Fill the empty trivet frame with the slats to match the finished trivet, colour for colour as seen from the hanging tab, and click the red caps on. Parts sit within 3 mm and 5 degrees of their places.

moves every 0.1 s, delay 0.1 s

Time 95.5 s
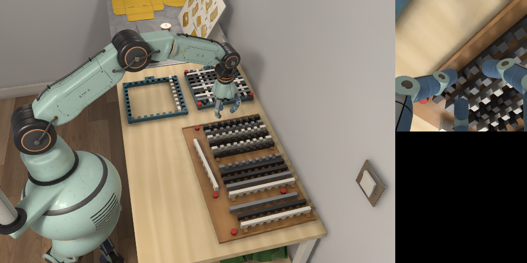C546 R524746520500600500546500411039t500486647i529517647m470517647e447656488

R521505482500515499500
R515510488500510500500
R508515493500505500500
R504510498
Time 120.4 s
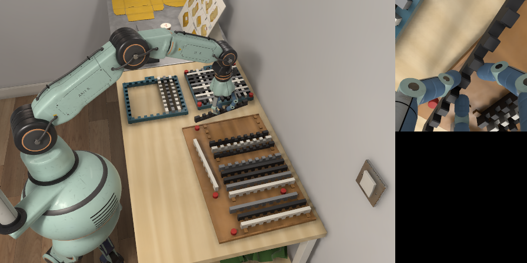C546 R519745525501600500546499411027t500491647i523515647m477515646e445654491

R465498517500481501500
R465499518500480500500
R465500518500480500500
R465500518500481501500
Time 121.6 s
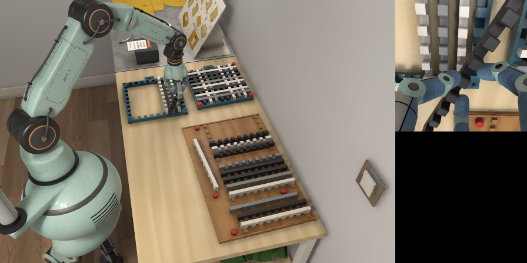C546 R474745549501600500598499479027t500491647i523515647m477515646e419635502

R466502517500481501500
R466503517500481500500
R468506516500483500500
R471509515500484501500
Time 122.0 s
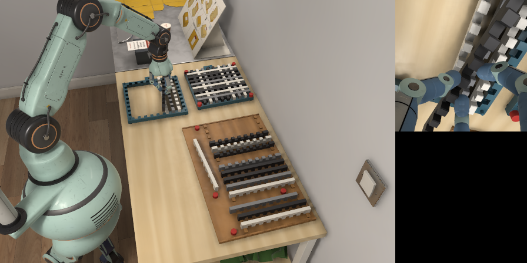C546 R458746558501600500599499510027t500491647i523515647m477515646e409632507

R482515509500490501500
R493519504
R499514501501499500500
hold
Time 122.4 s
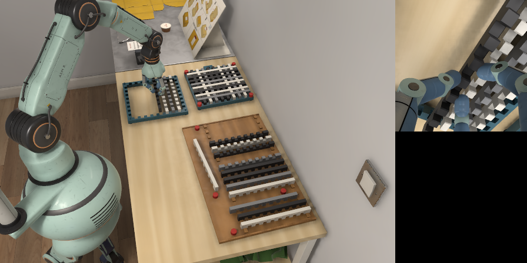C546 R453753561500600500598500519027t500491647i523515647m477515646e407634510

hold
hold
R500500500500500501500
R500501500500499501500
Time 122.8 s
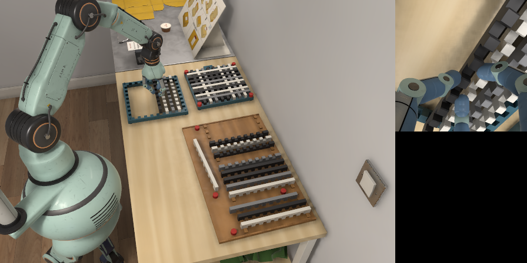C546 R453753561500600500598499520027t500491647i523515647m477515646e408635510

hold
R500502500
R500504500
R500505500
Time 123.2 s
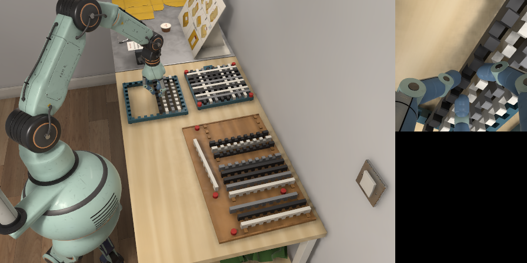C546 R453754560500600500598500521027t500491647i523515647m477515646e408636511

R500504500
R500503500
R500502500
hold
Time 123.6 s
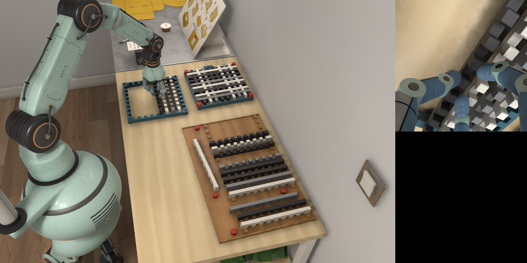C546 R453755561500600500598500521027t500491647i523515647m477515646e409636511

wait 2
Rt500491500i508505500m492505500
Rt500487499i512507500m488507500
Rt500489497i512507499m488507499
Rt500495500i505503500m495503500
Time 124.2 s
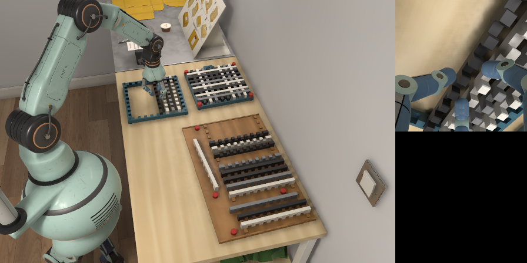C546 R453755561500600500598500521044t500482646i531518647m469519646e409636511

Rt500503501i499500500m503499500
Rt500506502i493497501m506497501
Ri488495501m507496500
Ri491497501
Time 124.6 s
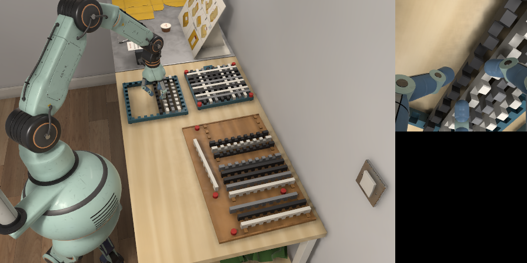C546 R453755561500600500598500521039t500485647i528517647m471518646e409636511

Ri498499500m502499500
Ri503501499
Rm499501500
Ri503501500
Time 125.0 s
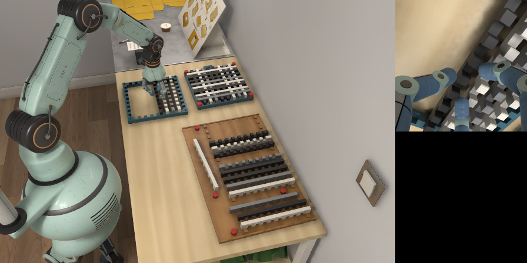C546 R453755561500600500598500521036t500485647i526516647m473517646e409636511

R500498500
R501489499m499500500
R504480497500502500500i501500500
R514479490500508500500t500501500i501500500
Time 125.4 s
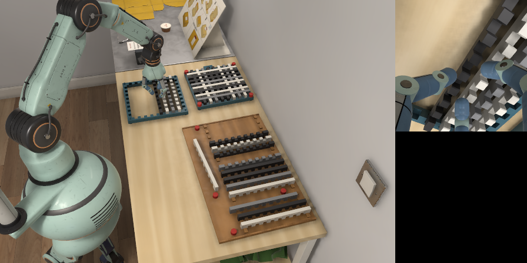C546 R453752560500600500598500520038t500485647i528517647m472517646e408635511

R525485482500513500500i501500500m499500501
R533490476500517500500i501500500
R535493474500518500500
R536495474500519500500
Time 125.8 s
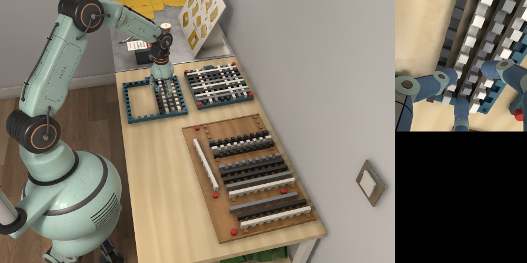C546 R464746552500600501600500500038t500486647i529517647m471517647e412632505

R536497474499519500500
R536499474499518500500
R536501474499518499500
R535501474500519499500
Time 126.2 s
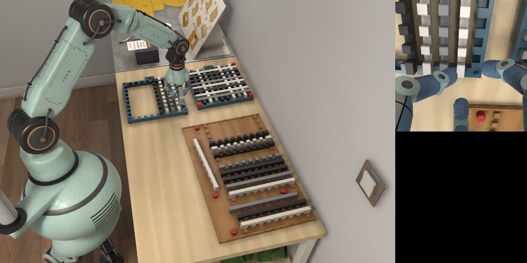C546 R482745539500600500595500469038t500486647i529517647m471517647e422634498

R535500474500519500500
R535500474499518500500
R536500474499518499500
R535500475500518499500
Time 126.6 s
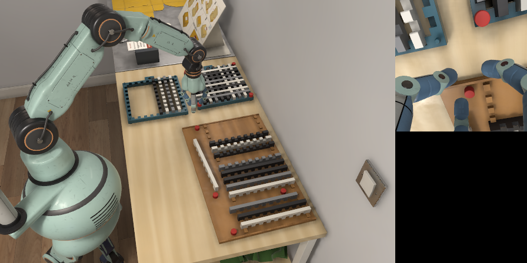C546 R495745528500600500584500446038t500486647i529517647m471517647e429636494

R535500474500518500500
R536500473500519500500
R536500473499519499500
R535500474499519499500
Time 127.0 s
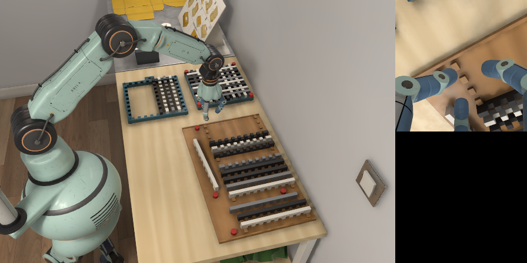C546 R512745515500600500563500423038t500486647i529517647m471517647e440643486

R536501475500518499500
R536503474500518500500
R535504474500518500500
R533504476500517499500
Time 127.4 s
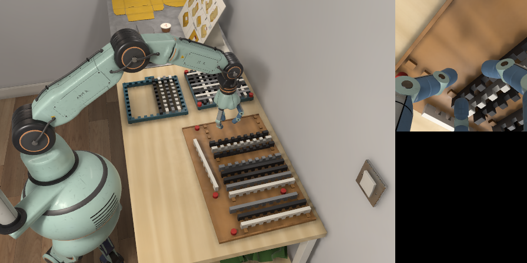C546 R525746505500600500543500410038t500486647i529517647m471517647e447650482

R529506479500515499500
R520511486499510499500
R511515492499506500500
R504510497
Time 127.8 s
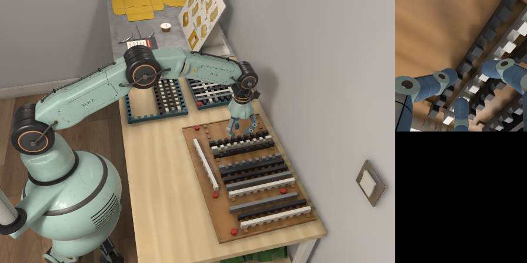C546 R536750497500600499525499403038t500486647i529517647m471517647e455661477

R501504499
hold
hold
R501505501500500499500
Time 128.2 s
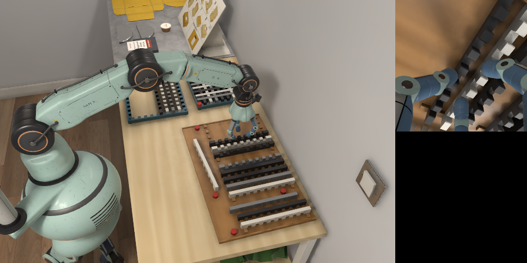C546 R537751496500600499523499403038t500486647i529517647m471517647e456663476

R501510501
R500511500
R500509500
R500508500
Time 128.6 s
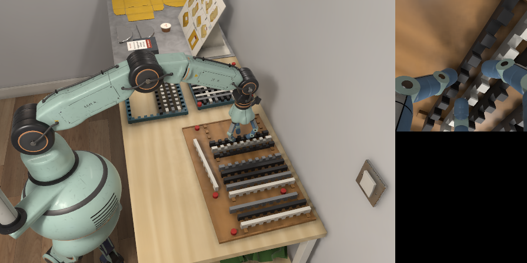C546 R537755496501600499523499403038t500486647i529517647m471517647e456665477

R500506500
hold
hold
hold
